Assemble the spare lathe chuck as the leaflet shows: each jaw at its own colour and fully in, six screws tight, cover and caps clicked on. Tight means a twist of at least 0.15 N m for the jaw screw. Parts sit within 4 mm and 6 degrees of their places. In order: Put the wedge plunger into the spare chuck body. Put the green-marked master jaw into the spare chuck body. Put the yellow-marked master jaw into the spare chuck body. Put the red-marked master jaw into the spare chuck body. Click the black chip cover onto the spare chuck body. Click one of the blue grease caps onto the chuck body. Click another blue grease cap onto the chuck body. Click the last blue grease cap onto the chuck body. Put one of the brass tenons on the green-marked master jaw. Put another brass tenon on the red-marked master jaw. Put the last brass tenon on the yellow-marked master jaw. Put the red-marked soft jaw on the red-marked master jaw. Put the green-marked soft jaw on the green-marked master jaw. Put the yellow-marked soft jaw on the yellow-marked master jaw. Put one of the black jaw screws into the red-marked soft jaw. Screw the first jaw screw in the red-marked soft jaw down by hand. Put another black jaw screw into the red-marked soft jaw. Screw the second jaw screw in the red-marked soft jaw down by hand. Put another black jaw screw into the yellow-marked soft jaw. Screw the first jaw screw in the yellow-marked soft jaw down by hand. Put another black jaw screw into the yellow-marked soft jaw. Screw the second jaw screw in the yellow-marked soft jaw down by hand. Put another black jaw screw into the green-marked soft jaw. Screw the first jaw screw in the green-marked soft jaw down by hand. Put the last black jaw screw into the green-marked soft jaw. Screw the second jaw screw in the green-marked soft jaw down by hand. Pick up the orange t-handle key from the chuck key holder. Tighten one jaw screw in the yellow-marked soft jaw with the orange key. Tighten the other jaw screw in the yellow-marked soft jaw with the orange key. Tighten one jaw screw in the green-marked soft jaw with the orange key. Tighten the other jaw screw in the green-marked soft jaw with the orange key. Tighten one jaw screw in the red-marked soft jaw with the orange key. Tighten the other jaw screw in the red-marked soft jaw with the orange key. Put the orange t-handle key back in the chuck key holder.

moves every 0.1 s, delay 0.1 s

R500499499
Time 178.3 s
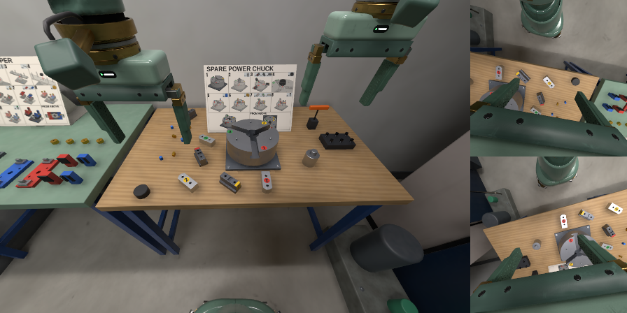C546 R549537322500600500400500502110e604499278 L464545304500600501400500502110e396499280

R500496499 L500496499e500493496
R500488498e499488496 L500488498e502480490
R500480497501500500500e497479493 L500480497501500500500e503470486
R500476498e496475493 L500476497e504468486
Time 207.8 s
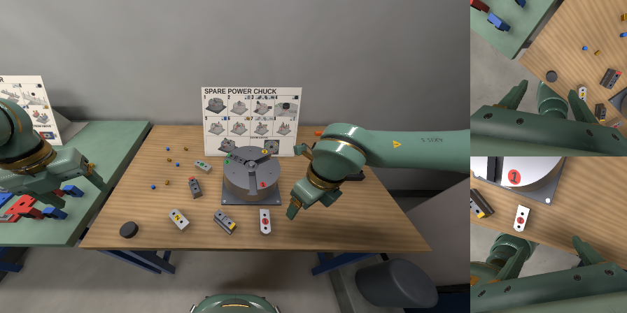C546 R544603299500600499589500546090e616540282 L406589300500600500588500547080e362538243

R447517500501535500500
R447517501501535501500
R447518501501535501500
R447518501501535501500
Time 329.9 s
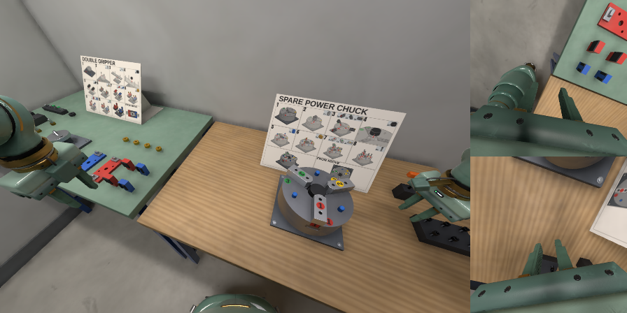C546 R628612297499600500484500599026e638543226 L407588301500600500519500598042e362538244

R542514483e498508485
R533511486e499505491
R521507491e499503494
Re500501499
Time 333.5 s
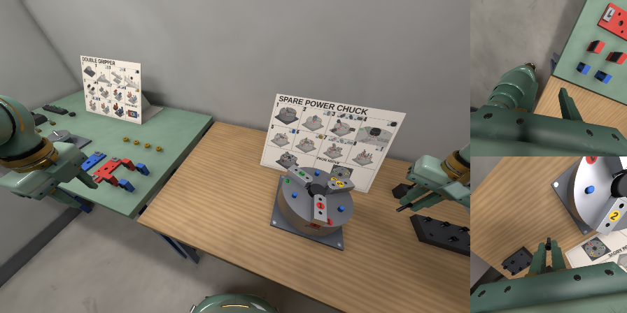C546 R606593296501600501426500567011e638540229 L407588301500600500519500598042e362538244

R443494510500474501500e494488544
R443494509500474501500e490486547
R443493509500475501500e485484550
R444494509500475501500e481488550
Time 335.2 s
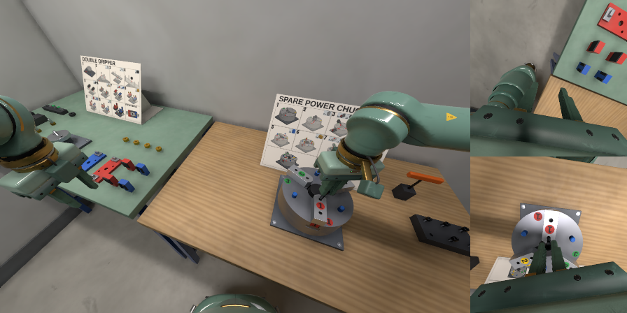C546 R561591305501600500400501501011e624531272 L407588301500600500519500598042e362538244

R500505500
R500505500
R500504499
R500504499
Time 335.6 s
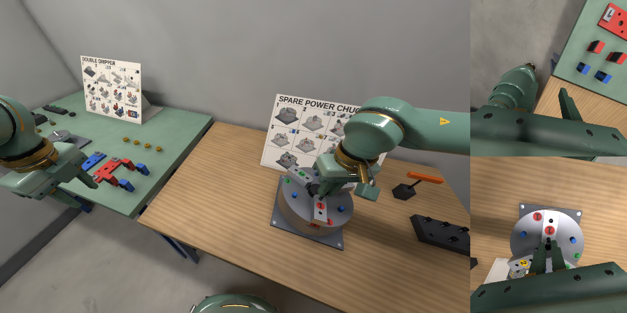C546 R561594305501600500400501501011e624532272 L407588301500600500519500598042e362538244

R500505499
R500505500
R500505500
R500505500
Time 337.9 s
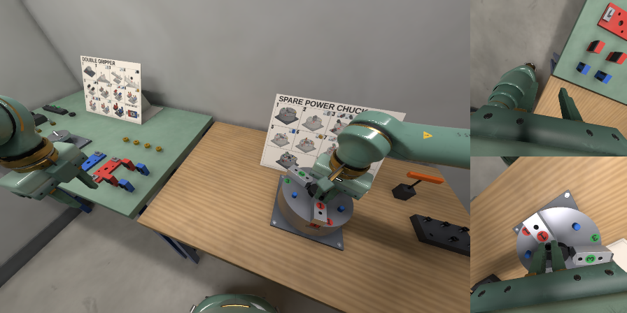C546 R561600305501600499432501573011e624539272 L407588301500600500519500598042e362538244

R499500499500560500500
R499500499500559500500
R499500500500558500500
R500500500500558500500
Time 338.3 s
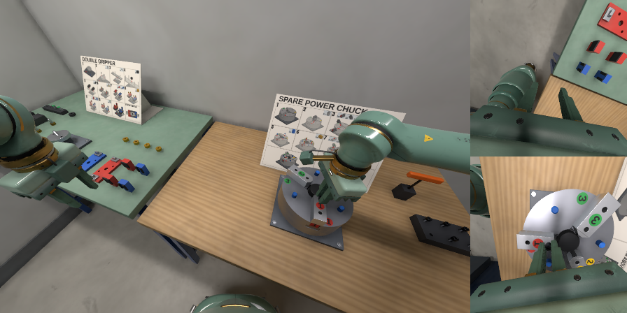C546 R561600304499600499516501599011e625543271 L407588301500600500519500598042e362538244

R500500500500559500500
R499500500500560500500
R499500500500559500500
R500500500500559500500
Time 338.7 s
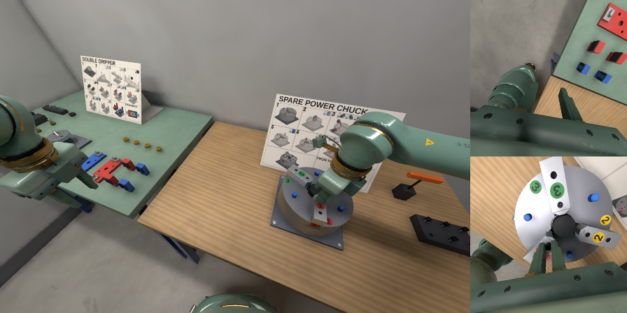C546 R561600304499600500587501550011e625547270 L407588301500600500519500598042e362538244

R500500500500559500500
R500500500500559500500
R500500501500559500500e499507500
R500500501500559500500
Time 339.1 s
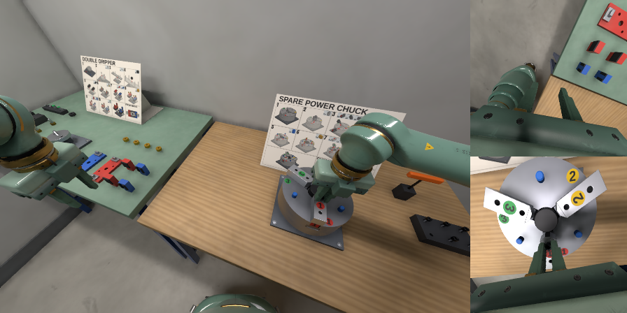C546 R561600304499600501593501464011e625552270 L407588301500600500519500598042e362538244

R500500500500560500500
R500500500500559500500
R500500500500559500500
R500500500500556500500
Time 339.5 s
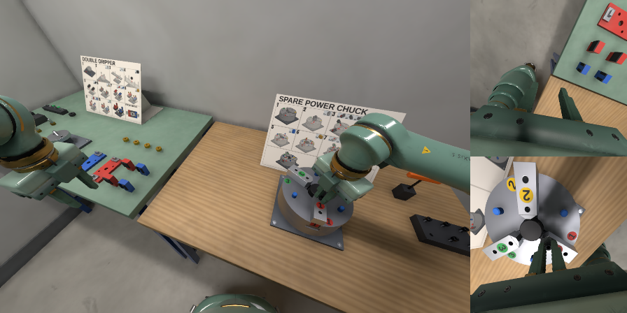C546 R561600304500600502530501405011e624556270 L407588301500600500519500598042e362538244

R500499500500535500500
R500499499500512500500
hold
hold
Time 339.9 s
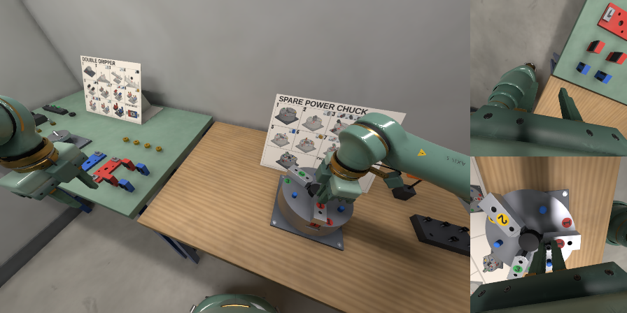C546 R561600305501600501477502403011e623559270 L407588301500600500519500598042e362538244

R500499499500475500514
R500499499500450500509
R500499499500440500500
R500500500500441500500
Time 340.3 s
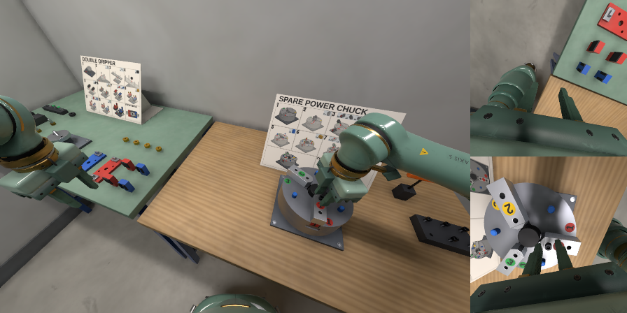C546 R561600305500600502513502401020e624557270 L407588301500600500519500598042e362538244

R500500500500442500500
R500499499500440500500
R500499499500441500500
R500500499500441501500
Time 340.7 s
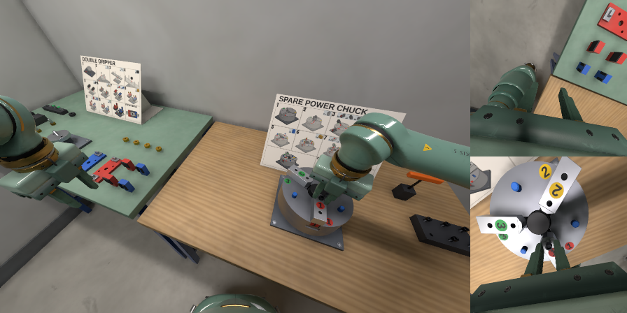C546 R560600305499600501586501449020e625551270 L407588301500600500519500598042e362538244

R500500500500441501500
R500499500500441500500
R500499499500441500500
R500499499500441500500
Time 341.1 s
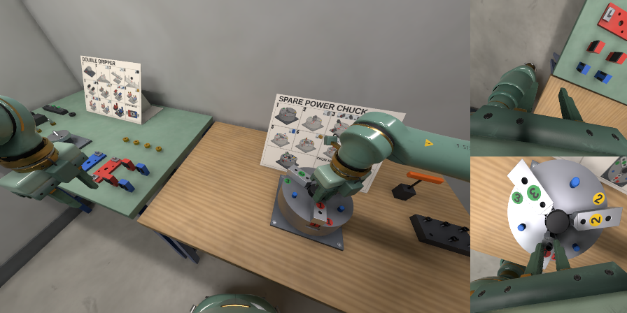C546 R560600305499600500594501535020e625547271 L407588301500600500519500598042e362538244

R500499500500440500500
R500499499500441500500
R500500500500441501500
R501500499500441501500
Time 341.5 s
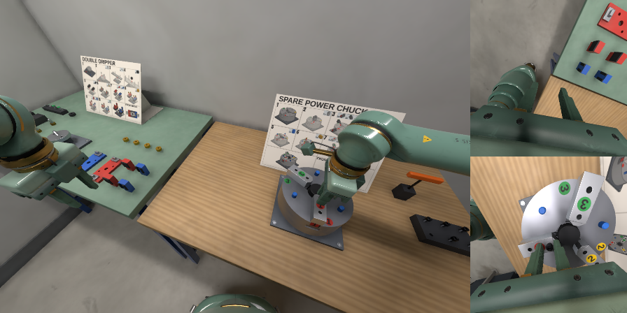C546 R560600304500600499531501595020e625543271 L407588301500600500519500598042e362538244

R501499500500441500500
R500499499500441500500
R500499500500440500500
R500499500500440500500
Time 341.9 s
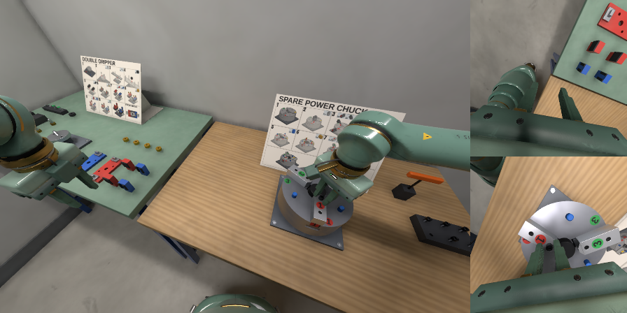C546 R561600304501600499446501584020e624539272 L407588301500600500519500598042e362538244

R500500500500441500500
R500500499500449500480
R500499499500490500500
R500499499500535500500
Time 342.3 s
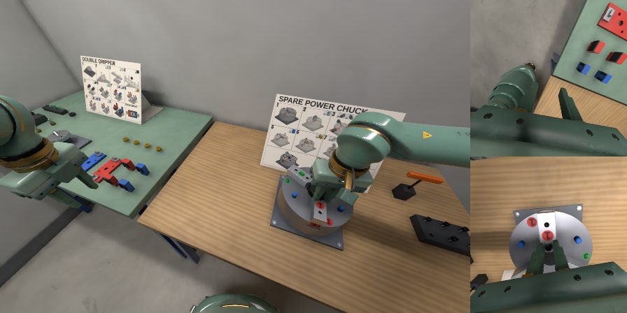C546 R561600304501600500401501514012e624536272 L407588301500600500519500598042e362538244

R500499499500556500500
R500499500500559500500
R500499500499559500500e501505499
R500499499500560500500
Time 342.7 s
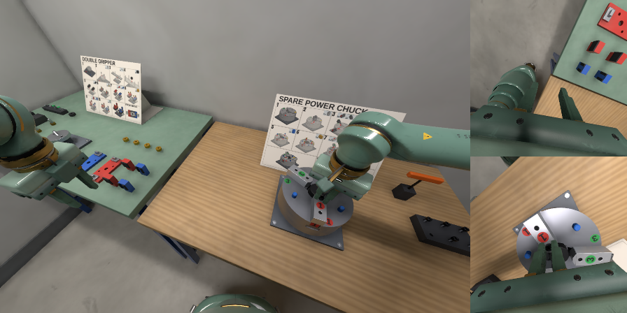C546 R561600304501600499432501573012e624539272 L407588301500600500519500598042e362538244

R500499499500559499500
R500499499500559500500
R500499499500559500500
R500499499499560500500
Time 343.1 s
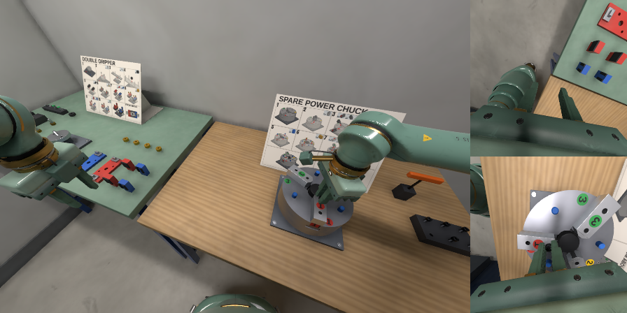C546 R560600304499600499515501599012e625542271 L407588301500600500519500598042e362538244

R500499499499559500500
R500499499500559500500
R500499499500560500500
R500499499500559500500
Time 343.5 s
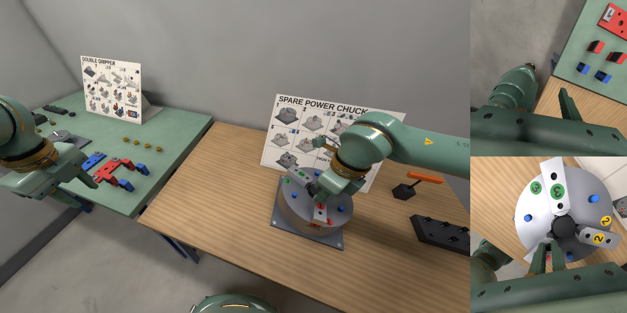C546 R560600305498600500586502550012e625547270 L407588301500600500519500598042e362538244

R500499499500558500500
R499499499500559500500
R499499500499560500500
R500499500499559500500
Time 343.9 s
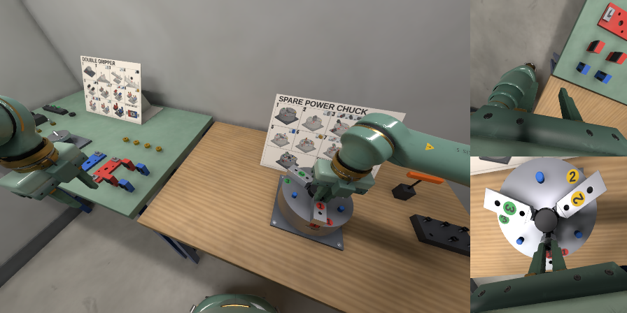C546 R560600304499600501593502463012e625551270 L407588301500600500519500598042e362538244

R500499500500558500500
R500499500500559500500
R500499500500559500500
R500499500500556500500
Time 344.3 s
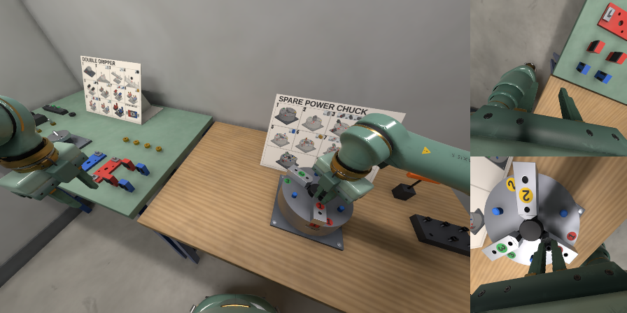C546 R561600304500600501530501405012e624556270 L407588301500600500519500598042e362538244

R499499500500534500500
R499499500500512500500
hold
hold
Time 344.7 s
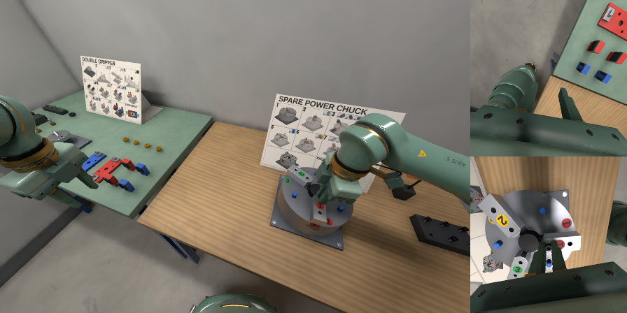C546 R561600304501600501477501403012e623559270 L407588301500600500519500598042e362538244

R499499500500475500514
R499499500500450500508
R499499500500441500500
R500499500500440500500
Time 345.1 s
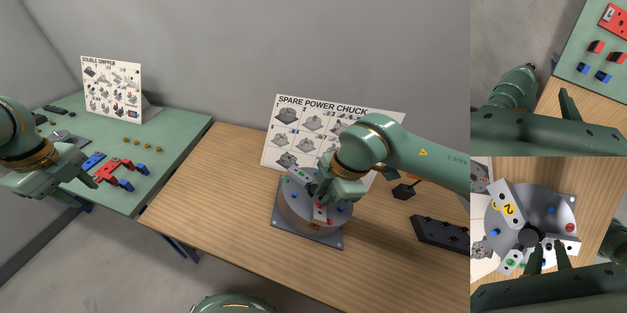C546 R560600305500600501513501401020e623557270 L407588301500600500519500598042e362538244

R501499499500440500500
R500500499500440501500
R499500499500440501500
R500499499500441500500
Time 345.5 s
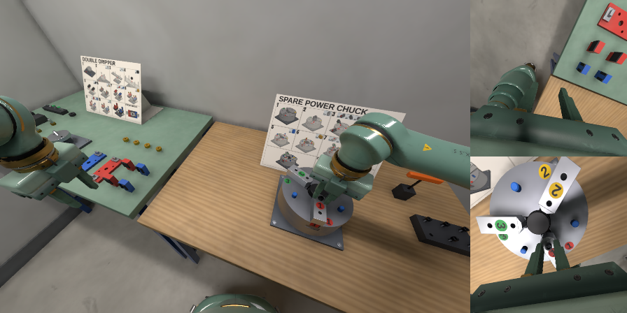C546 R560600305499600501586501449020e625552270 L407588301500600500519500598042e362538244

R501499499500440500500
R500499500500440500500
R500499500500441501500
R500500499500441501500
